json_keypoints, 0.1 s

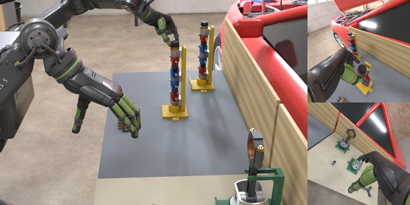R 399 -447 378, 0 0 -100, 100 0 0, 96, tips 15 -12 123, 21 106 124, 4 106 125, -13 107 122, -28 104 102. L 585 307 300, 43 -24 -87, -49 -87 -1, 27, tips 15 -18 124, 15 -75 126, 6 -44 70, -10 -40 61, -22 -40 55. Base. Camera 486 -1194 816, 1 89 -46, 100 -2 -2
{"right": {"points": [399.3, -447.0, 498.2, 340.9, -446.8, 378.5, 456.9, -446.8, 378.0], "thumb": [14.9, -12.1, 123.0], "index": [21.1, 105.7, 124.2], "middle": [3.9, 106.3, 125.3], "ring": [-12.6, 106.7, 121.6], "little": [-28.2, 104.4, 102.2]}, "left": {"points": [532.6, 335.2, 403.9, 573.1, 286.3, 299.4, 596.3, 327.3, 299.9], "thumb": [14.7, -17.7, 124.2], "index": [14.7, -75.2, 125.8], "middle": [6.1, -44.4, 69.6], "ring": [-9.7, -40.4, 61.0], "little": [-21.7, -40.1, 55.1]}, "base": [0.0, 0.0, 0.000]}

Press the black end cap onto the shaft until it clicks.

{"right": {"points": [398.4, -447.1, 498.8, 340.1, -446.9, 379.0, 456.1, -446.9, 378.6], "thumb": [14.9, -12.0, 123.1]}, "left": {"points": [509.1, 345.7, 417.0, 545.5, 289.3, 312.5, 577.2, 345.2, 313.1], "thumb": [14.7, -4.7, 124.2], "index": [14.8, -89.2, 124.8], "middle": [6.1, -44.4, 71.6], "ring": [-9.7, -41.4, 65.0], "little": [-20.7, -39.1, 59.1]}, "base": [-0.1, 0.0, 0.000]}
